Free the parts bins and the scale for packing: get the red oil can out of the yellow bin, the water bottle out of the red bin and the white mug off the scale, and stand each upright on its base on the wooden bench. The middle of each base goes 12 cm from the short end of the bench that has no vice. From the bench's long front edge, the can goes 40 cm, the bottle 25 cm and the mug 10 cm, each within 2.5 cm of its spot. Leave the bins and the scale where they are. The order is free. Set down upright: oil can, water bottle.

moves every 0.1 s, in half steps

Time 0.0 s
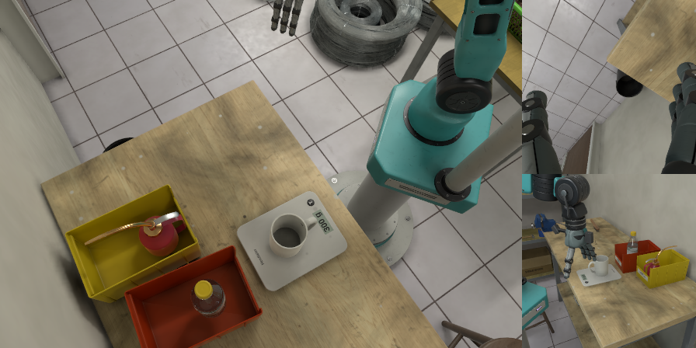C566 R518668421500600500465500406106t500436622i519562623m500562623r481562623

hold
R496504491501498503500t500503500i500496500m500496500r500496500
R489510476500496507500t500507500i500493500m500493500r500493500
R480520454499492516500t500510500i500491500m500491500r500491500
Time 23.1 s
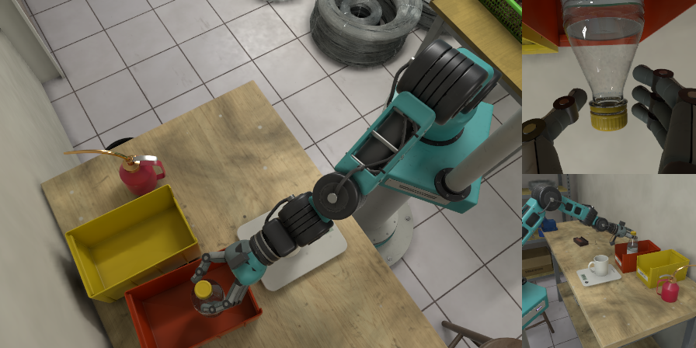C566 R477698279423543453552500414039t500473621i519527623m500527623r481527623

Rt500511500i500488500m500488500r500488500
Rt500501500i500500499m500501500r500501500
R500500500t500503499i500498499m500502500r500501500
Rt500508497i500496498m500500499r500500499
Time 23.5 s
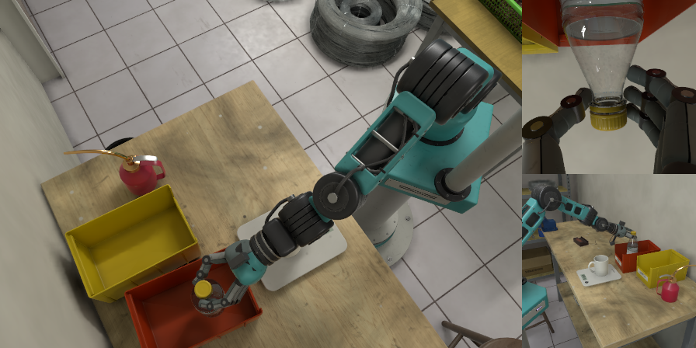C566 R477698279423543453552500414026t500479622i519521623m500520623r481519623

R500498500t500511495i500494498m500496498r500496498
R500488500t500509496
R500472500t500511497i500489498m500494499r500494499
R500444500t500510497r500495499
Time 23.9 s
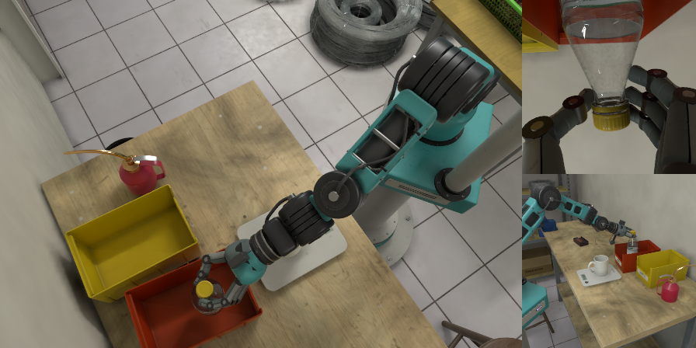C566 R477696279423544454552500414021t500482620i519522623m500518622r481517622

R500424500
R500414500t500511496i500489497
R502414501
R502432501
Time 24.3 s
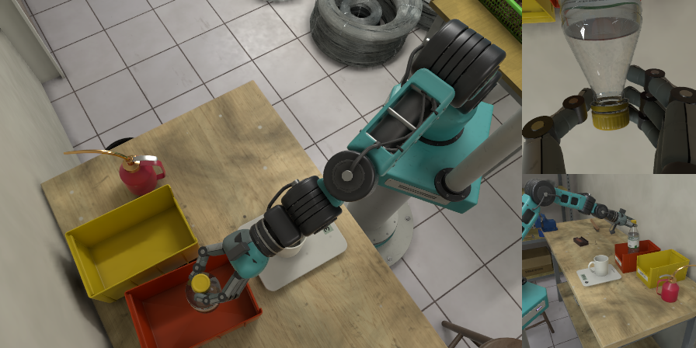C566 R477679279423543454552500414021t500482621i519521623m500518623r481517622

R501454498
R501476498
hold
hold
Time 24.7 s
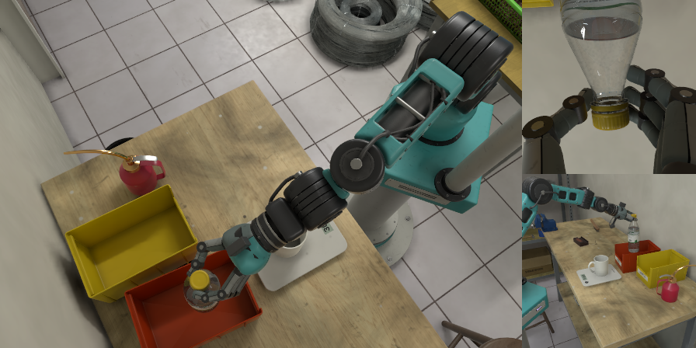C566 R477673279423544453552500414021t500482621i519521623m500518623r481517622

hold
R499482502
R497464508
R497446524
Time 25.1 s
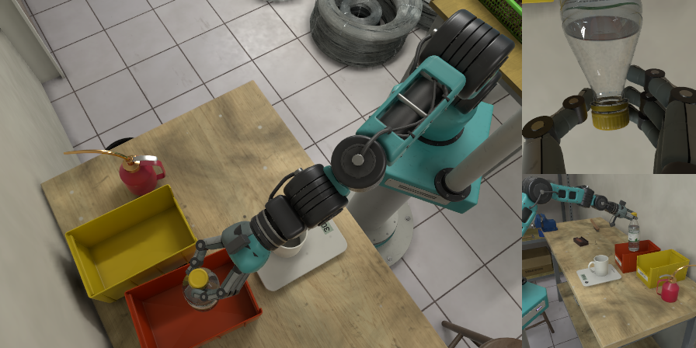C566 R477671279423543453552500414021t500482621i519521623m500518623r481517622

R495440544500502500500
R491448570500504500500
R487468591501506498500
R486486600500506500500
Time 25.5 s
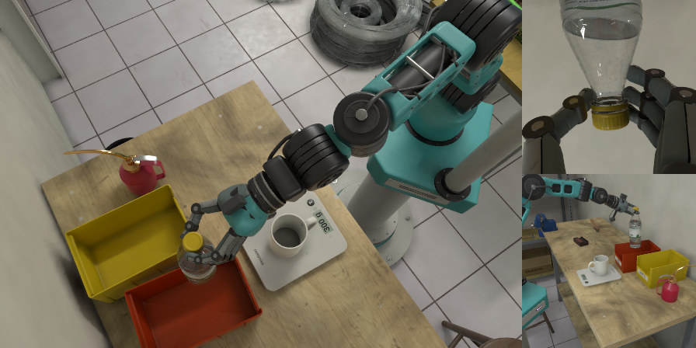C566 R475660291422544455550500413021t500482621i519521623m500518623r481516622

R486498603500506500500
R486510603
R485516605500504500500
R485522602500506500500
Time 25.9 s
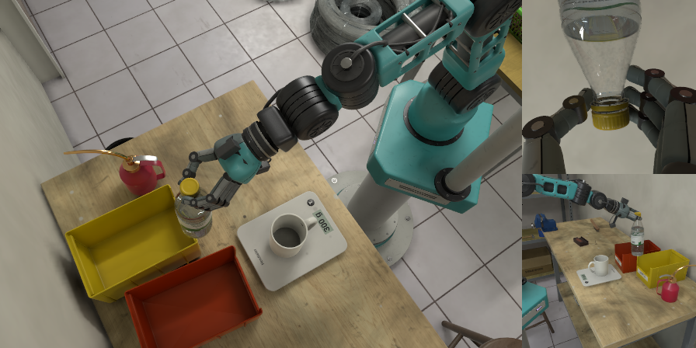C566 R472661313421544458547500412021t500482621i519520623m500518623r481516622

R486524600501506498500
R485526597501506498500
R485530597500506500500
R487534598500506500500
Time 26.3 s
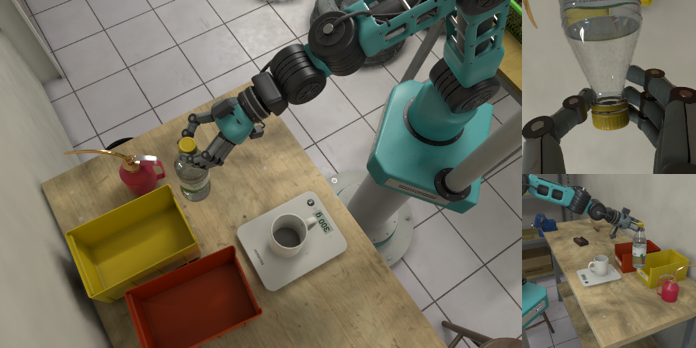C566 R469667337419544462542500409021t500482621i519520623m500518623r481516622

R486536596498506499500
R486540593
R487548591500504500500
R487556587500506500500
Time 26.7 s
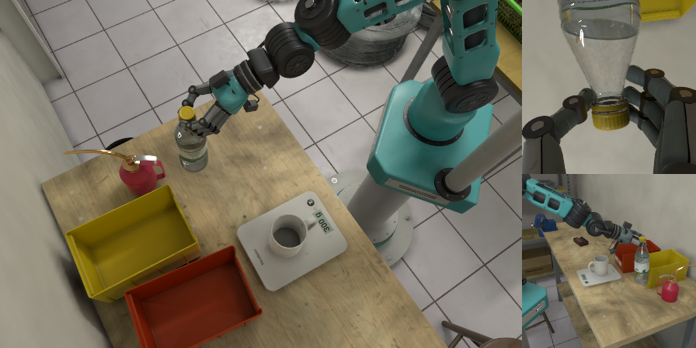C566 R466676358418544465539499408021t500482621i519520623m500518623r481517622

R488564578501506498500
R491570563501506498500
R494572546
R497562527500502500500t500511497m500494498
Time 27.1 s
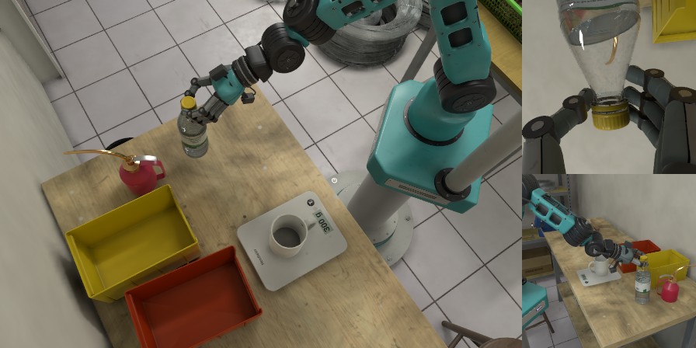C566 R464691372417545468535499406021t500482621i519520623m500518623r481517622

R499546509
R500530500
R500518500
R502508501
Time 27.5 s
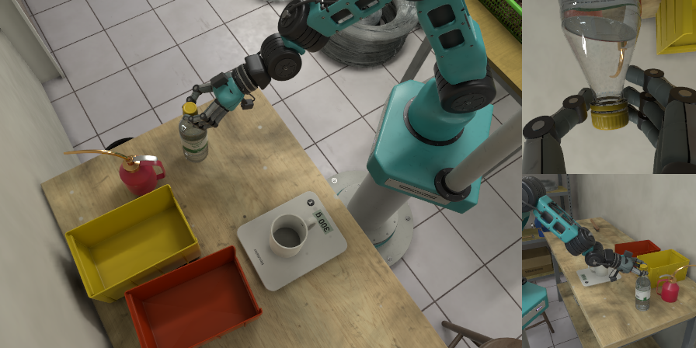C566 R464699373416544468535499406021t500481621i519520623m500517622r481516622

hold
hold
hold
R502506497t500506498i500495499m500498499r500498500
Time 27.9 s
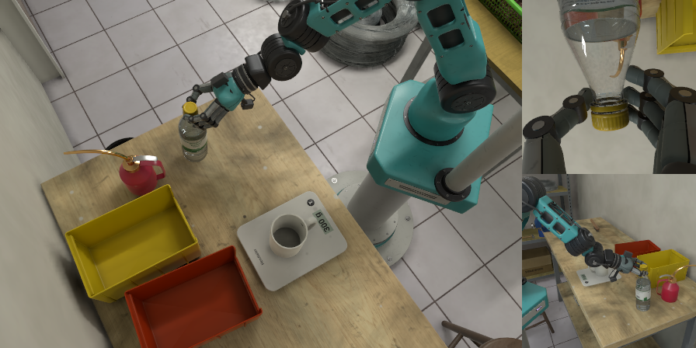C566 R464699373416544468535499406021t500481621i519520623m500517622r481516622

R502506494t500499500i500500501m500499500r500499500
Ri500501500m500501500r500501500
hold
Rt500499500i500501500m500501500r500501500
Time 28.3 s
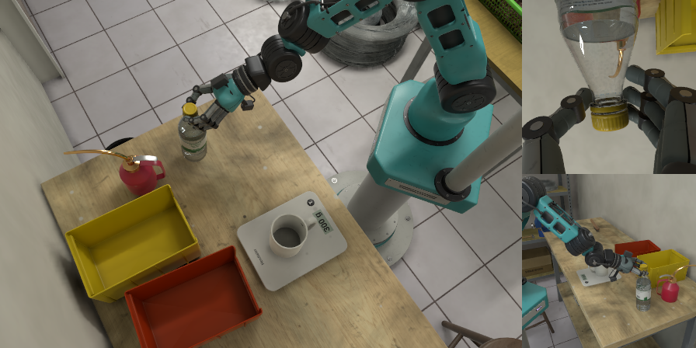C566 R464699373416544468535499406024t500479622i519521623m500518622r481517622

Ri500502500m500502500r500502500
Rt500495500i500505500m500505500r500505500
Rt500490500i500508500m500509501r500509501
Rt500485500i500510500m500512501r500512501
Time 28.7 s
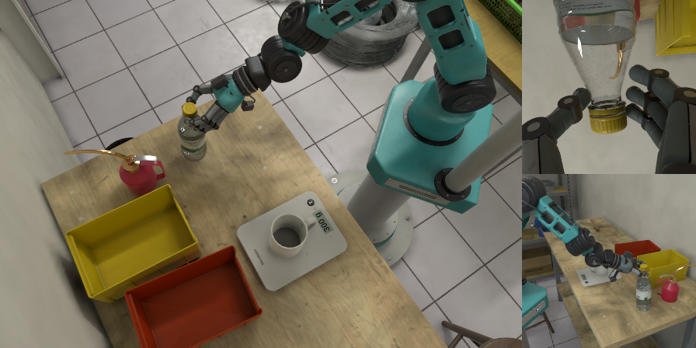C566 R464699373416545468535499406032t500475622i519525624m500523623r481522623

Rt500484499i500509499m500511500r500511500
R502500501t500498500i500499500m500501500r500501500
R512498503t500501500i500500499m500501500r500501500
R523496505t500500501i500503500m500503500r500504500
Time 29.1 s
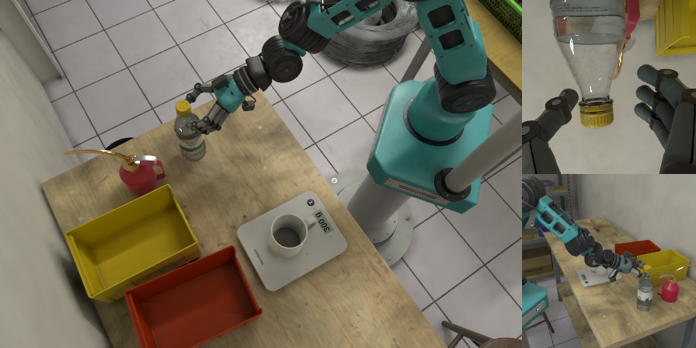C566 R465699373416545468535499406050t500465622i519530623m500530623r481529623

R541496503t500495500i500508500m500508500r500509500
R559496497502498497500t500491500i500510500m500510500r500511500
R575498484505494492500t500489500i500511500m500511500r500512500
R584502468509490487500t500488500i500512500m500512500r500512500
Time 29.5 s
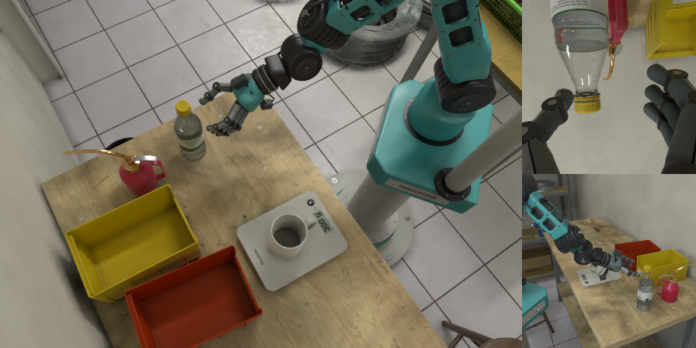C566 R477699372418548468537499407065t500459622i519540623m500540623r481540623

R587506456510488485500t500488500i500512500m500512500r500512500
R586506448510488485500t500487500i500512500m500512500r500511500
R583508441510488485500t500488500i500511500m500511500r500511500
R579510439510488485500
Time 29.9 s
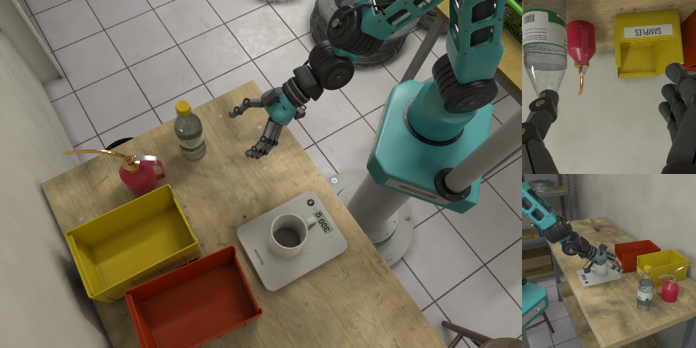C566 R496700360427558464545501410094t500445622i519555623m500555624r481555624

R577512435508488484500t500494500
R573512435508488484500
R572514432510488485500m500501500
R571514429510488485500
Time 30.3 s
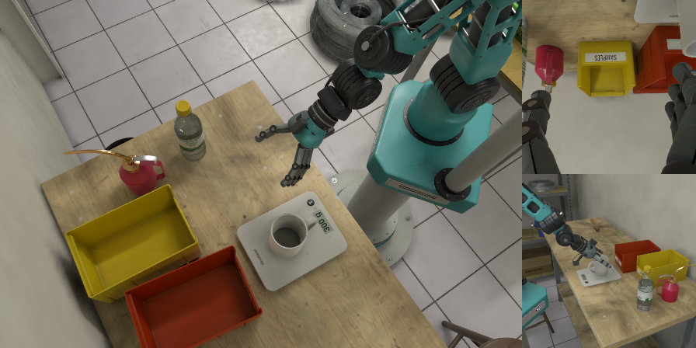C566 R510703348436567463552501414103t500440622i519558623m500558624r481559623

R569516430510488485500
R567518429510488485500
R558522428510488485500
R548526433509490487500
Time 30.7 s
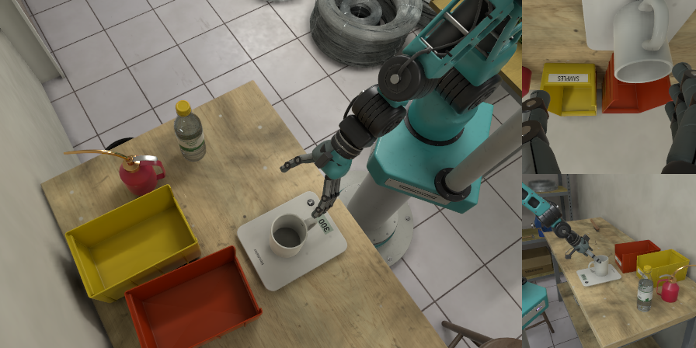C566 R525706332447576463559501419105t500439622i519558623m500559623r481559623

R528526449506492490500
R510524466504494490500
R499514483
hold
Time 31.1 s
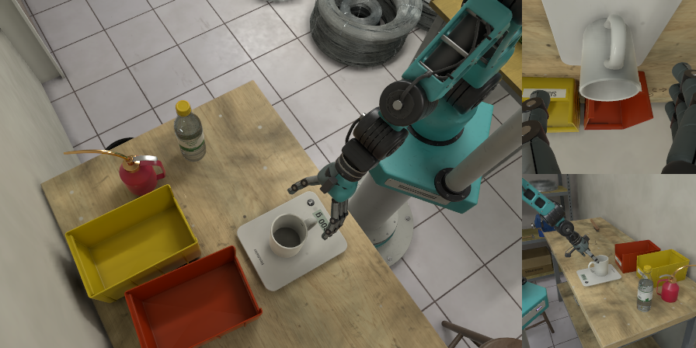C566 R529712322456582463563500423105t500439622i519558623m500559623r481559623

R498500499
hold
hold
hold
